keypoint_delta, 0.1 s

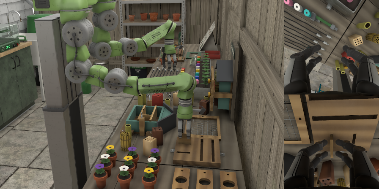R 178 698 1321, 1 100 0, -19 0 -98, 20, tips 19 -18 147, 18 18 146, -18 18 147, -18 -18 146. L 158 559 1977, 0 100 0, 30 0 -95, 56, tips 18 36 147, 18 -36 146, -18 -36 146, -18 36 146. Base. Camera 771, -1 35 94, 100 3 0

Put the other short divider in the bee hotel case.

R500500500498499490502499509t500506500i500496500m500495500r500504500 L500500500499500504502500496t500500500i500500500m500500500r500500500 B500500500
